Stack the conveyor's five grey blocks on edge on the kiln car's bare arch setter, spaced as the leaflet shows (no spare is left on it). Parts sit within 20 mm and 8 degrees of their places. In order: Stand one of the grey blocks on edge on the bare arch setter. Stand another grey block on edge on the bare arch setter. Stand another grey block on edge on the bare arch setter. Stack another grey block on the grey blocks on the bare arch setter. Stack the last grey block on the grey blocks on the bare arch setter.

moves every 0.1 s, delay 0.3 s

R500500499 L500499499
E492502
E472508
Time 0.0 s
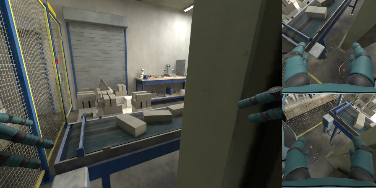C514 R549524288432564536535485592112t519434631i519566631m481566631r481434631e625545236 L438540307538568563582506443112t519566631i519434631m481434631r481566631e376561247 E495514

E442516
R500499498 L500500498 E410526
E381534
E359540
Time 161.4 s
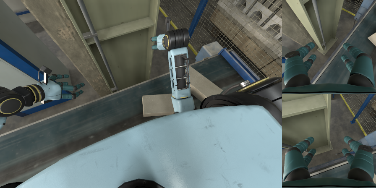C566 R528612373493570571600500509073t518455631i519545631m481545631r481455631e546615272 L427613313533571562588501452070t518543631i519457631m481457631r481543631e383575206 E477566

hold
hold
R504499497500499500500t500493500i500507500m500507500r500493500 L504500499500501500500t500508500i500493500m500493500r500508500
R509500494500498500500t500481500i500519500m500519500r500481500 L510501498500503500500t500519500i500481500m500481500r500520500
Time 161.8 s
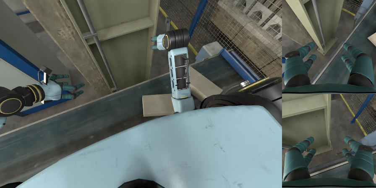C566 R528612373493570571600500509073t518455631i519545631m481545631r481455631e546615272 L427613313534571562588501452070t518543631i519457631m481457631r481543631e383575206 E477566

R522500486500495500500t500474496i500526496m500526496r500474496 L524503497500507500500t500526497i500472497m500473496r500528496
R534500477501491499500t500481496i500520496 L537506495499511500500t500520496i500478496
R545500469501488499500 L550508493499514499500
R551501465501486499500 L557509493499516499500
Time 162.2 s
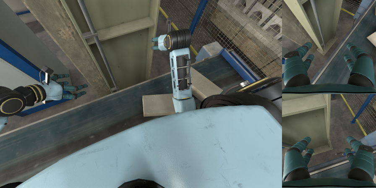C566 R530612372492570571599500511098t518442631i519556632m481556632r481444632e548615271 L429613312535571561586501450095t518557632i519445632m481445632r481555632e383576207 E477566

R554501464501485499500 L561510492499518499500
R554501463500485498500 L561510493499518499500
R554500463500485498500 L561510493499518499500m500499500
R554500463500485498500 L561510493499518499500
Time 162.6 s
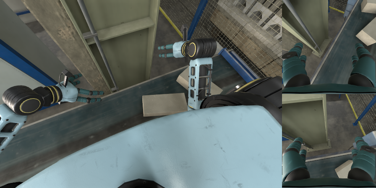C566 R543612363484570570597499523112t518428628i519571628m481571628r481429628e558616261 L444616311544571555578500438112t518571628i519429628m481429628r481571628e386583212 E477566

R555500463501485498500 L561510492499519499500
R555500463501485499500 L561510492499519498500
R554500463501485499500 L561510492499518498500
R553500463501485499500 L560510492498518499500
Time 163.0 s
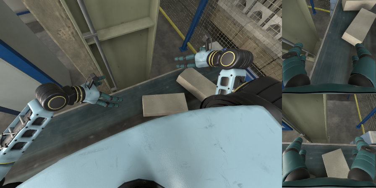C566 R564612348471570566590496543112t518428627i519572628m481572628r481428628e569612247 L468620308557571541560498420112t518572628i519428628m481428628r481572628e393593222 E477566

R550500465501486498500 L560510493499518499500
R545500469501488498500 L560510493499518499500
R532500478500491499500 L560510493499518499500
R519500486 L559510492499518499500
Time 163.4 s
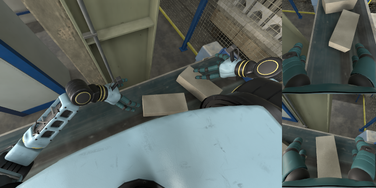C566 R580613336462569561582494558112t518428627i519572628m481572628r481428628e577607238 L488623305565571527543496410112t518572628i519428628m481428628r481572628e403600233 E477566

R508500493500498500500 L555509493499516498500
L548508494499514498500
L534506495500510499500
L520503497500506500500
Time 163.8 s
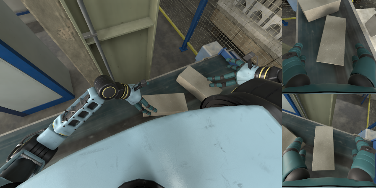C566 R593613327455569556574493567112t518428627i519572628m481572628r481428628e581603235 L512628302570571509518494402112t518572628i519428628m481428628r481572628e416604245 E477566

L508501498
hold
L499500499500500499500
R500499499
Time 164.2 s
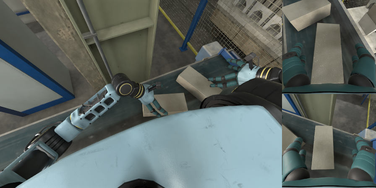C566 R593613327455569557574493567112t518428627i519572628m481572628r481428628e581603235 L524630300571570499506493400112t518572628i519428628m481428628r481572628e427604252 E477566

hold
L500500499t500496503i500504503m500505503r500496503
L502503499500500502500
L505508499500500504500t500495503i500505503m500505503r500495503
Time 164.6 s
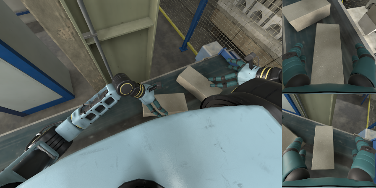C566 R593613327455569557574493567112t518428627i519572628m481572628r481428628e582603235 L525630300572570499506493400112t518572628i519428628m481428628r481572628e427604252 E477566

L510518500500500506500t500493502i500507502m500506502r500493502
L514528500500500508500t500493501i500507501m500506501r500493501
L514532500500500506500
L511531500500500504500t500497499i500504500m500504500r500496500
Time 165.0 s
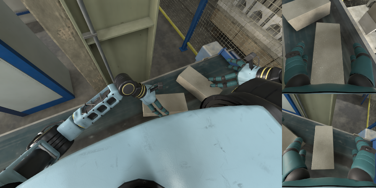C566 R593613327455569557574493567112t518428627i519572628m481572628r481428628e582603235 L526632300570572499506493400112t518567631i519432631m481433631r481568630e428604253 E477566

L507523499t500497500i500504500m500504500r500496500
L504515499t500496500i500504500m500499500r500501500
Lt500496499i500504499m500499500
Lt501500500i500504500r500499501
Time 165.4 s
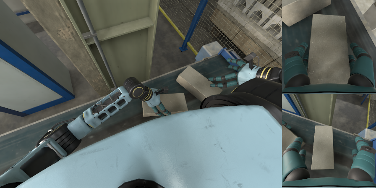C566 R593613327455569557574493567112t518428627i519572628m481572628r481428628e581603235 L530642301565576498506493400105t518560632i519439631m481438631r481561631e434605254 E477566

Lt501500500i500499500m500503501r500497501
L500503499t500489502i500515502m500520504r500480504
Lt500476502i500533501m500537504r500463504
Lt500469500i500546497m500547501r500452501
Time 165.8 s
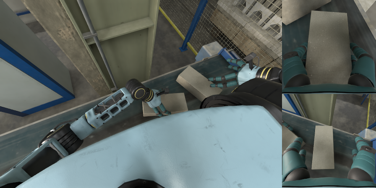C566 R593613327455569557574493567112t518428627i519572628m481572628r481428628e582603235 L531645301564577499506493400099t519558631i519443631m481435630r481565630e436605254 E477566

Lt500469500i500546496m500543500
Lr500460500
Lt500471500i500547496r500461501
Li500546497
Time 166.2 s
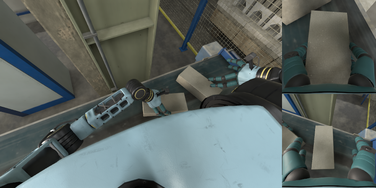C566 R594613327455569557574493567112t518428627i519572628m481572628r481428628e582603236 L531645301564577500506494400094t519555631i519445631m481442631r481556631e436605254 E477566

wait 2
L500502498503500499500e496500499
L500500495509500500500
L501497487521500501500
L502494478535500502500
L502493470544500502500
L502495466547500502500i500545497m500544500r500457500
